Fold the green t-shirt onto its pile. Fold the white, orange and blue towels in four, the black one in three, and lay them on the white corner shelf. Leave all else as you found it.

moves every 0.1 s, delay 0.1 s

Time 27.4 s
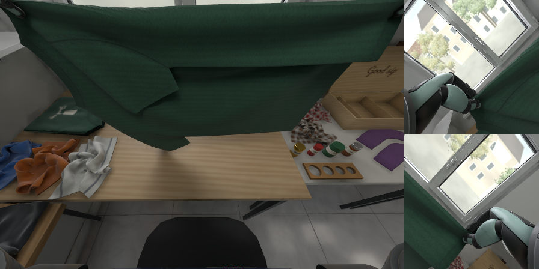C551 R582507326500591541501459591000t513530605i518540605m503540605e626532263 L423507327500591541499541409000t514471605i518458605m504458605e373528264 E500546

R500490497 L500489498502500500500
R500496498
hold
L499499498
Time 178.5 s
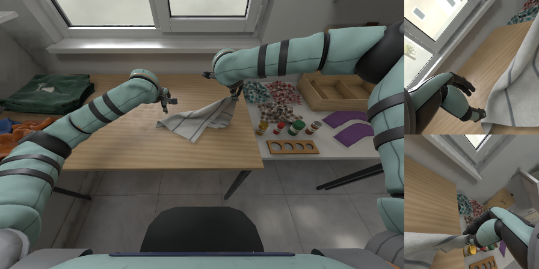C554 R532588362506600506565491576000t505532604i518537603m504546607e575523305 L462599357500600506498506400041t512487605i518434605m503434605e400574293 E500549

R494498499 B500495500
R495499499 B500496500
B500497500
R499498498
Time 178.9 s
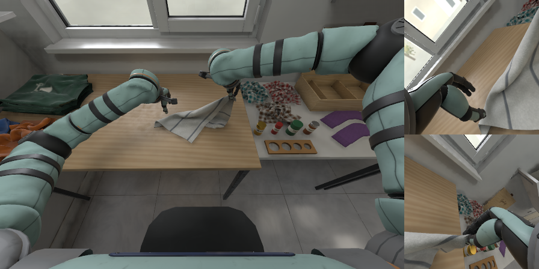C554 R529588362506600506565491576000t505532604i518537603m504546607e573523305 L462599357500600506498506400041t512487605i518434605m503434605e400574293 E500549

R500498498
hold
hold
hold
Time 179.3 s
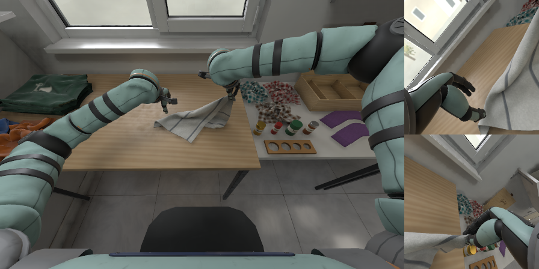C554 R529588362506600506565491576000t505532604i518537603m504546607e573523305 L462599357500600506498506400041t512487605i518434605m503434605e400574293 E500549

hold
L507500493500497500500
L513502487500493500500
L519505481500489500500
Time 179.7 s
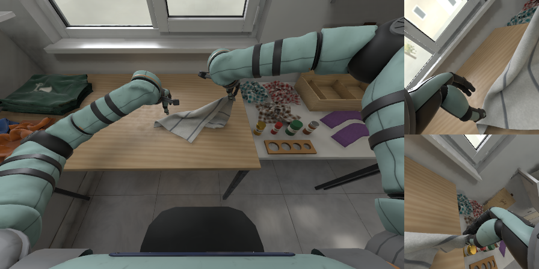C554 R529588362506600506565491576000t505532604i518537603m504546607e573523305 L464599355500600506502506400041t512487605i518434605m503434605e401574293 E500549

L524509478500487500500
L526513478500485500500
L524517480500485501500
L522519484500485501500
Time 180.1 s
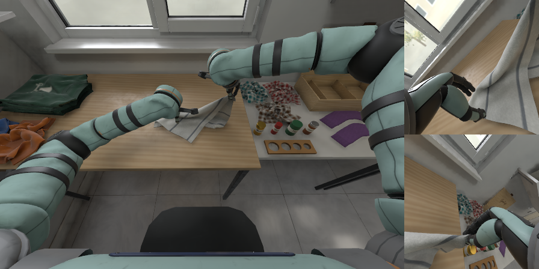C554 R529588362506600506565491576000t505532604i518537603m504546607e573523306 L474605347499600506522506403041t512487605i518434605m503434605e409578296 E500549

L521521486499485500500
L518526489499486499500
L516529491499488499500
L512524494499492500500
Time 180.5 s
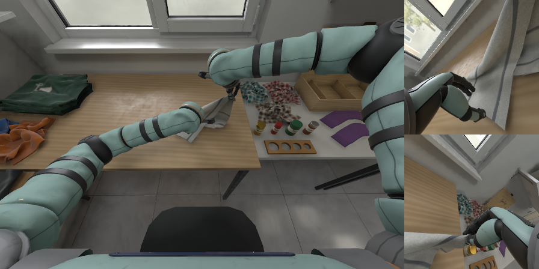C554 R529588362506600506565491576000t505532604i518537603m504546607e573523305 L482616342498600504543504410041t512487605i518434605m503434605e422586297 E500549

L508517496499495500500
Ri496479486 L503508497500497499500
L500501498
hold
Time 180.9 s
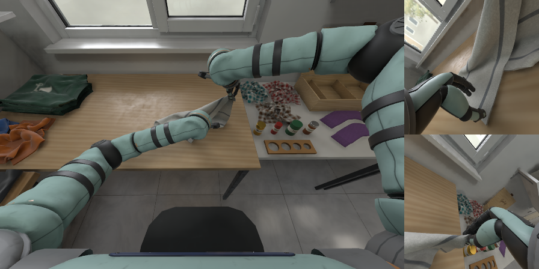C554 R529588362506600506565491576000t505532604i518537603m504546607e573523305 L485623340498600503550503413041t512487605i518434605m503434605e427590295 E500549

L500498499
hold
L500500499
L499502499
L498504500
L498505500
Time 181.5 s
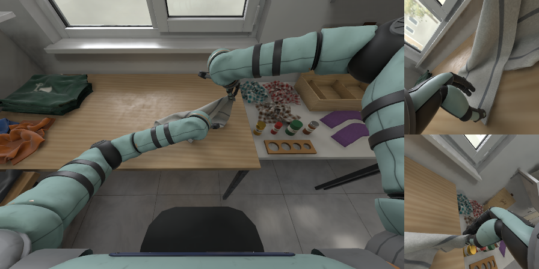C554 R529588362506600506565491576000t505532604i518537603m504546607e573523305 L485624340499600503550503413041t512487605i518434605m503434605e427590295 E500549

L499506499
L500507498
L500505498
L500503499
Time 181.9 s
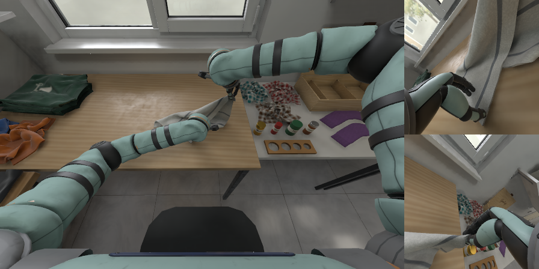C554 R529588362506600506565491576000t505532604i518537603m504546607e573523305 L485627341499600503550503413041t512487605i518434605m503434605e427591294 E500549

hold
hold
Lt501500499
hold
hold
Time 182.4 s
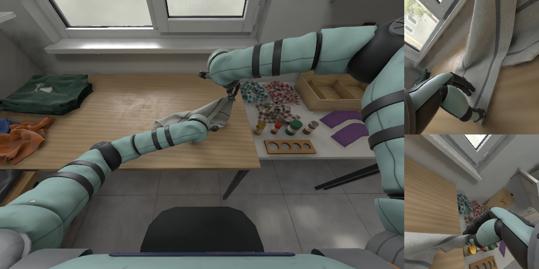C554 R529589362506600506565491576000t505532604i518537603m504546607e573523306 L485628341499600503549503413041t512487604i518434605m503434605e427591295 E500549

Lt501495501i500505501m500505500
hold
Li500505500m500505500
Lt501495500i500507500m500505500
Lt501494500i500507500m500505500
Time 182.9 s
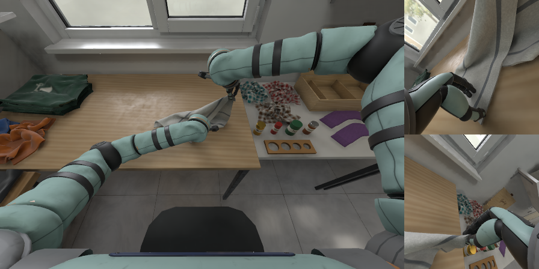C554 R529588363506600507565491576000t505532604i518537603m504546607e573523306 L485628341499600503549503413035t512486605i518439606m503439605e427591295 E500549

Lt501494500i500506500m500505500
Lt501494500i500508500m500505500
Lt500493499i500508499m500505500
Lt500492499i500508499m500505500
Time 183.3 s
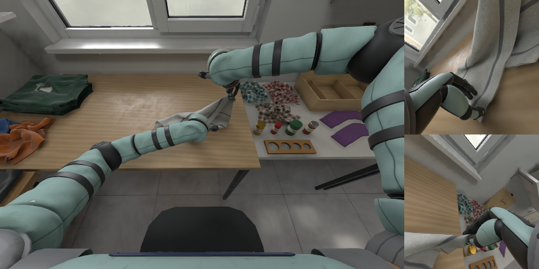C554 R529588363506600506565491576000t505532604i518537603m504546607e573523306 L485628341499600503549503413026t512483605i518446606m503445605e427591295 E500549

Li500507499m500505500
L499501499t501494500i500506500m500505500
Lt501495500i500506500m500505500
Lt500494500i500506499m500505500
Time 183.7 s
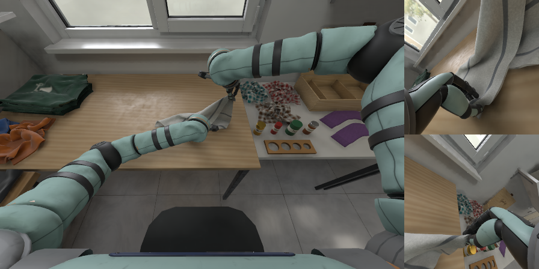C554 R529588362506600506565491576000t505532604i518537603m504546607e573523306 L485628341499600503549503413013t512478605i518453606m503451605e427591295 E500549

Lt500494500i500507498m500506500
Lt500493499m500506499
Lt500498499m500506499
Lt500495499i499501500m501503499
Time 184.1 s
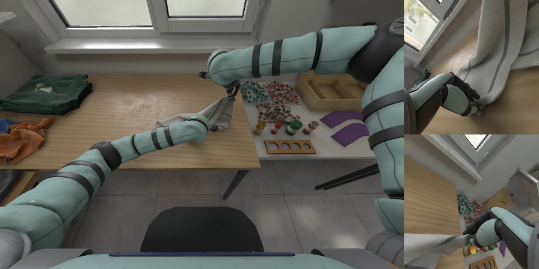C554 R529588363506600506565491576000t505532604i518537603m504546607e573523306 L485628341499600503549503413006t513475605i519458605m503456606e426591295 E500549

Lt502481494i498510496m501506497
Lt504467486i497519490m501510494
Lt506458477i496525485m501513492
Lm502513492
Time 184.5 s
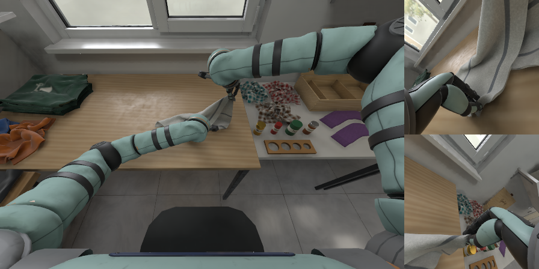C554 R529588362506600506565491576000t505532604i518537603m504546607e573523306 L485628341499600503549503413002t513474605i518460605m502458605e426591295 E500549

Li496525484
L499501500t505459477m502513492
Li496526484m502514492
hold
hold
Li496527483
L499501500
hold
hold
L499501500
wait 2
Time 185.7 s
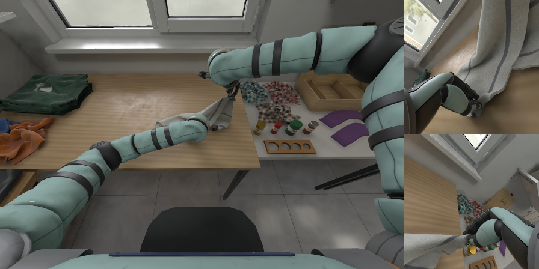C554 R529588363506600506565491576000t505532604i518537603m504546607e573523306 L485628342499600503549503413001t513473605i518459605m503459605e426591295 E500549

hold
L499501500
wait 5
R500495498500498500500t511536481i497482489m500485492 L498493498500501501500t504464481i496523486m502512493
R500492495500496500500t511532485i497485491m500487493 L496485498500503501500t503468485i497520489m501510494
R500489492500493500500t510529488i498486493m500488494 L495476498501506500500t503471488i497519491m501509495e490489505
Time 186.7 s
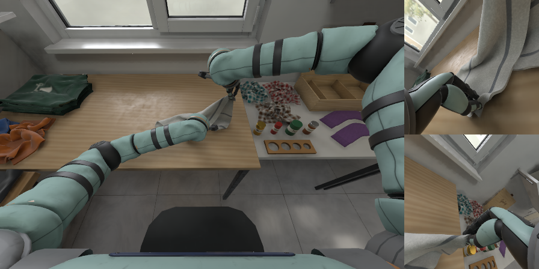C554 R529588362506600507564491577000t505531604i518537604m504546607e573523305 L484627341498600503549503413001t513473605i518459605m503459605e426590295 E500549

R501485490500491500500t510527489i498488493m500489494 L493468496501507500500t502473489i497517491e486486506
R501482487500490501500t510526490i498488494m500489495 L490462495501509500500t502474490i497516492m499508496e483484505
R500482485500489501500t510525491 L486459495501511501500t501475491m497507496
R500483483501489500500t509524491i498489494m501490495 L483460494502513501500t501476491i497515493
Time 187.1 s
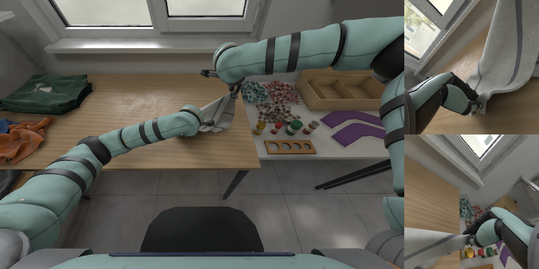C554 R529582358504600507553491584000t505531605i518538604m503546607e579520302 L481614340499600505539505408002t514473605i519459605m507459606e420585296 E500549

R499484481501490499500i498490495 L480463494502515501500t501477492
R498485480501490499500t509524492 L477465494501515501500i497515493
R498485479501490500500t509523492 L476466494501515500500
R498485478500490500500m501490495 L476466493501515500500t501478492
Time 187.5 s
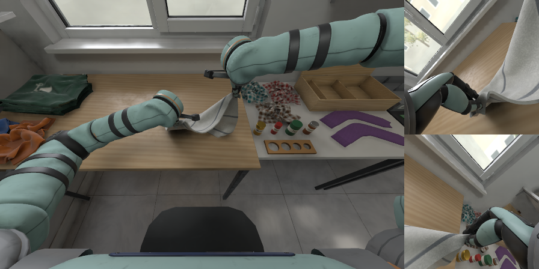C554 R529576351504599510538489592000t505531605i519538604m503546607e586516298 L472598338499600508518508402002t514473605i518458605m503459605e407577296 E500549

R498485477500490499500i497490495 L476466492501515501500i498515493
R498485478501490499500 L477466492502515500500
R497485480501490500500 L478465492502515500500e476490484
R496484480500490500500t508522492 L480463492501515500500e480488486
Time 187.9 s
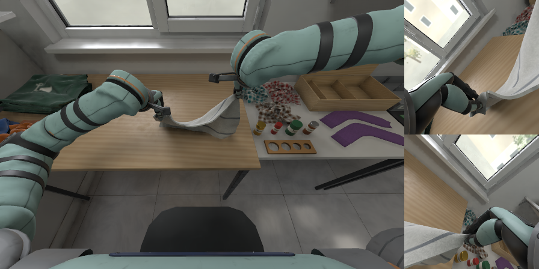C554 R528569341503599512523487596000t506531605i519538604m504546607e592512294 L462583336501599510494510401002t514473605i518458606m503459605e393570289 E500549

R497484481500490500500 L482463491501514500500i498515493e482486488
R497485483500490500500 L484465491501513500500m501506497e485487490
R497487486500492500500 L487469492501512500500e489490492
R498489489500494500500 L490475494501509500500
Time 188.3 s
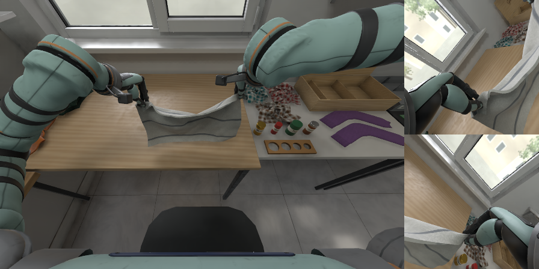C554 R526563333501599514508486599000t506531605i519538604m504546607e597510290 L453567332504599512472513405001t515473605i518458606m503460605e385564284 E500549

R499492492500495500500 L493482495501506500500
R499495495 L497490497500504500500
Lt499479492
hold
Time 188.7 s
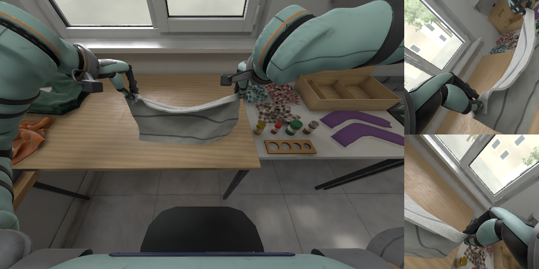C554 R525560330500599514501486599000t506531605i519538604m504546607e598509288 L450560330505599513462514408001t515473605i519458606m503460606e382561282 E500549

hold
hold
hold
hold
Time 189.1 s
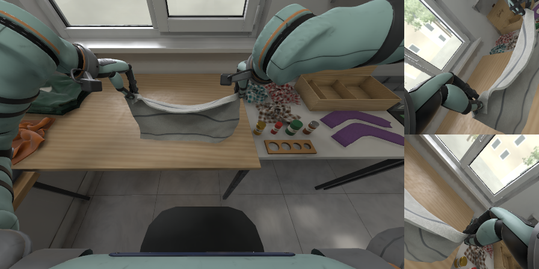C554 R525560330500599514501486599000t506531605i519538604m504546607e598509288 L450560330505599513462514408001t515473605i519458606m503460605e382561281 E500549

L501498499
hold
hold
hold
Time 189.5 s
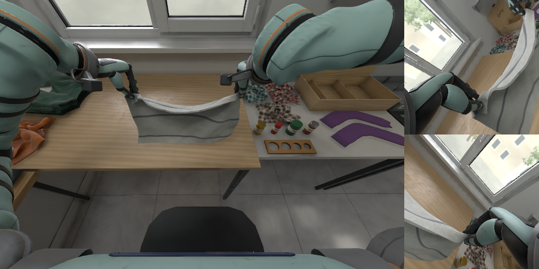C554 R525560330500599514501486599000t506531605i519538604m504546607e598509288 L450560331505599513462514408001t515473605i519458606m503460605e382561282 E500549

hold
hold
hold
hold
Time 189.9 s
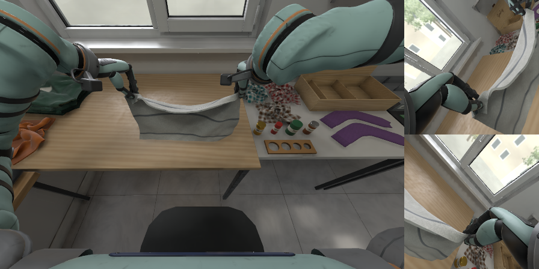C554 R525560330500599514501486599000t506531605i519538604m504546607e598509288 L450560331505599513462514408001t515473605i519458606m503460605e382561282 E500549

hold
hold
hold
hold
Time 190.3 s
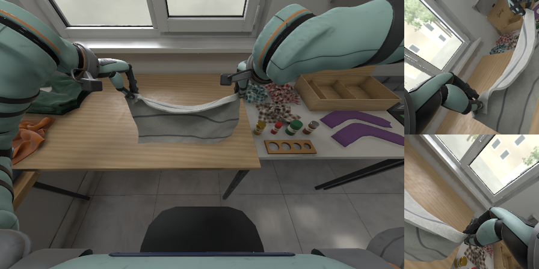C554 R525560330500599514501486599000t506531605i519538604m504546607e598509288 L450560331505599513462514408001t515473605i519458606m503460605e382561282 E500549

hold
hold
hold
hold
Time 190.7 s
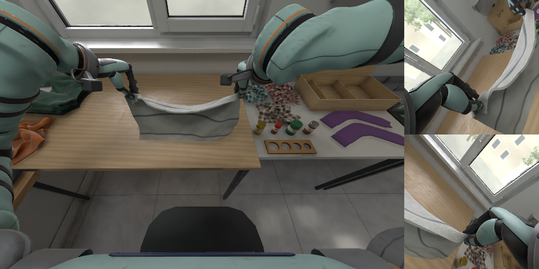C554 R525560330500599514501486599000t506531605i519538604m504546607e598509288 L450560331505599513462514408001t515473605i519458606m503460605e382561282 E500549

hold
hold
hold
hold
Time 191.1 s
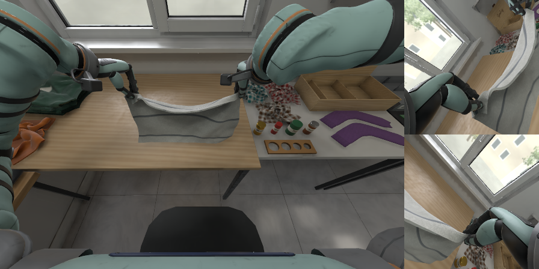C554 R525560330500599514501486599000t506531605i519538604m504546607e598509288 L450560331505599513462514408001t515473605i519458606m503460605e382561282 E500549

hold
hold
hold
R501502494 L500502494
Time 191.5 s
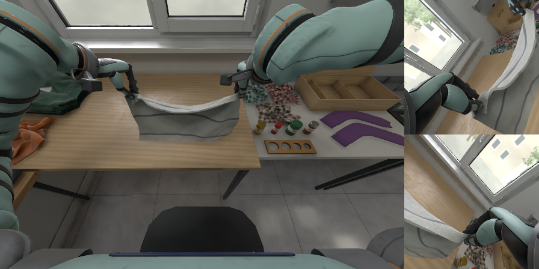C554 R525560330500599514501486599000t506531605i519538604m504546607e598509288 L450560331505599513462514408001t515473605i519458606m503460605e382561282 E500549

R503507489499500500500 L499507489
R504513485498500500500 L497513485498500501500
R504518485498500500500 L497518486e496512489
R502525495498500500500 L498524495498500501500e501523492
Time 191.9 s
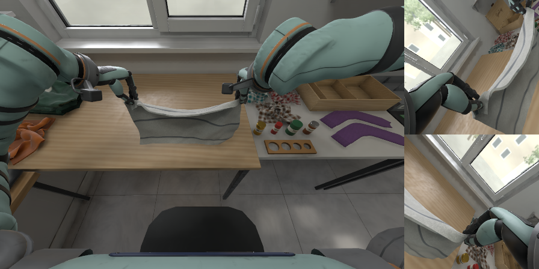C554 R526563326500599512501488599000t506531605i519538604m504546607e599509287 L449563327505599511462512408001t515473605i519458606m503460605e380562278 E500549

R501530506 L499529505e506529494
R501529515 L500530515e510531497
R501526521 L501527521e514529500
R501525523 L501524523e516526502
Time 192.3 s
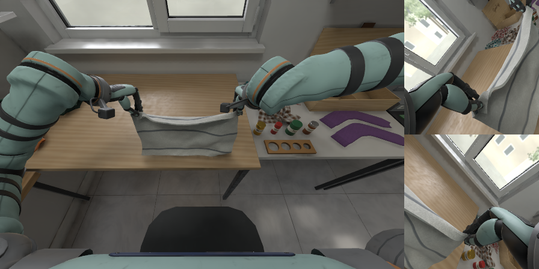C554 R526576328500599510501490599000t506531605i519538604m504546607e599517292 L449576329504599509462510408001t515473605i519458606m503460605e382574276 E500549

R501523524500500500500 L501522524500500501500e516523503
R501521526 L501521526e517520505
R500519528 L500519528500499500500e517516506
R500517530500500501500 L500518529e517513508
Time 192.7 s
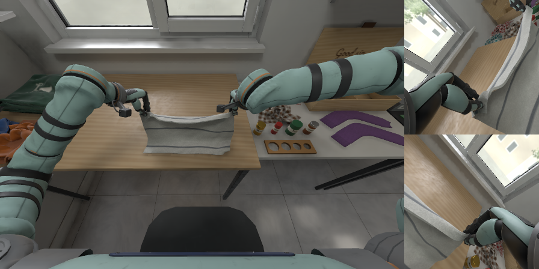C554 R527587340500600509501491600000t506531605i519538604m504546607e597526296 L449587340503600508462509408001t515473605i519458606m503460605e389584277 E500549

R501516531 L500516530500500501500e518510510
R501514531500499500500 L501514532
R500512532 L501511533
R500510533500500500500 L500510532500500500500
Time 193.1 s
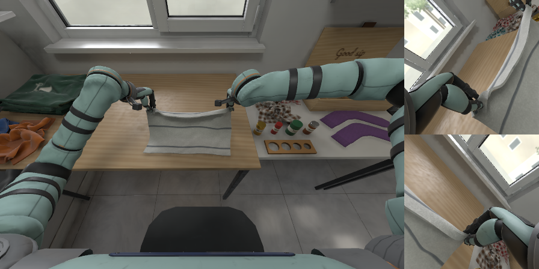C554 R527595353500600508500492600000t506531605i519538604m504546607e594533300 L449595354503600507462508408001t515473605i519458606m503460605e396588281 E500549

R500508533 L500508533
R500507533500500501500 L500506534
R500505534 L501505534501500501500
R501503535 L501503534
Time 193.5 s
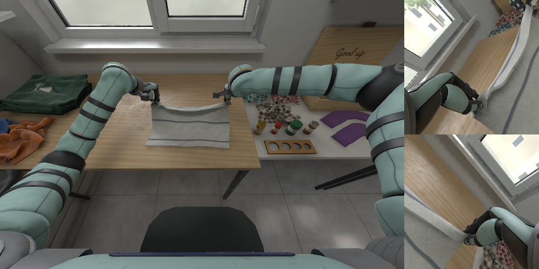C554 R527601368500600506501494600000t506531605i519538604m504546607e588539303 L449600369503600506462507408001t515473605i519458606m503460605e403587287 E500549

R501502534501500500500 L500502534
R500501531 L500500531
R500499527 L500499527
R500498521e481505505 L500498521
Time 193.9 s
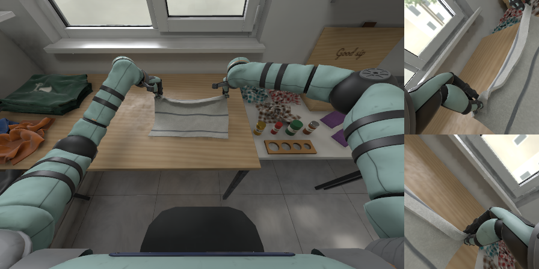C554 R527603384500600506500494600000t506531605i519538604m504546607e580544306 L449603384502600505462506408001t515473605i519458606m503460605e412582295 E500549

R500498514 L501497514
R500497507 L501496507
hold
hold
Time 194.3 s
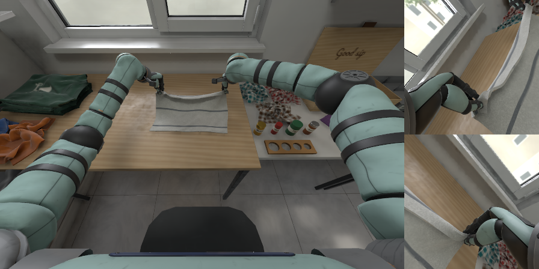C555 R527603391500600506500494600000t506531605i519538604m504546607e574545308 L449603391502600506462506408001t515473605i519458606m503460605e417578299 E500549

hold
hold
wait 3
R500497494 L499497495
R499496489 L498496492
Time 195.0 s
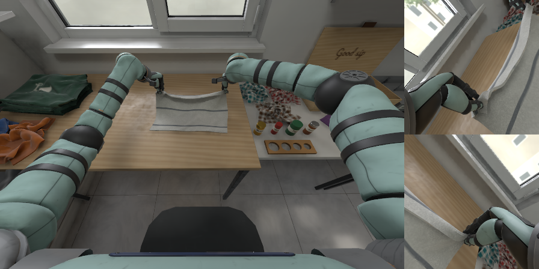C554 R527603391500600507500493600000t506531605i519538604m504546607e574545308 L449603391502600507462507408001t515473605i519458606m503460605e417578299 E500549

R499496484499501500500 L498496488499501500500
R499497480 L497497484
R499498477499501500500 L495497481499501500500
R498498474498501500500 L496498479499501500500
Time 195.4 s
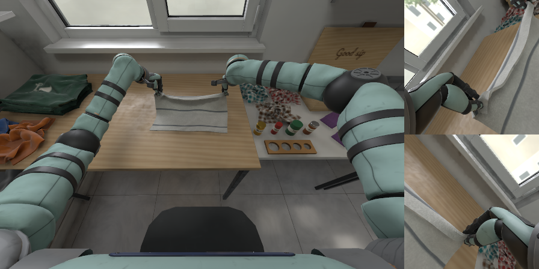C554 R526602385500600506501494600000t506531605i519538604m504546607e578543307 L448602387502600506461506408001t515473605i519458606m503460605e413580297 E500549

R498500473498501500500 L496500477498501501500
R499503473498501500500 L496502476
R499505474e507497497 L496504476498501500500
R499506475498501500500e505497498 L497506476498501500500
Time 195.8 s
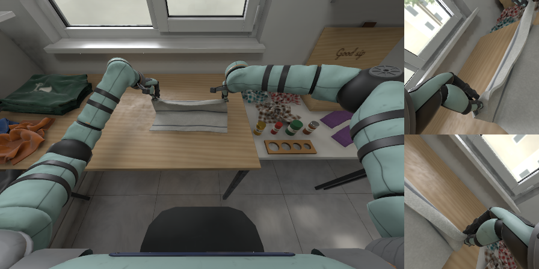C554 R525603374500600505503495600000t506531605i519538604m504546607e584541305 L446603377501600504460504408001t515473605i519458606m503460605e407584291 E500549

R499508475497501500500 L497508477498501501500
R499510475 L497510477498501501500
R499510476498500500500 L498510478498501501500e494511486
R500511477498500500500 L499511478498501500500
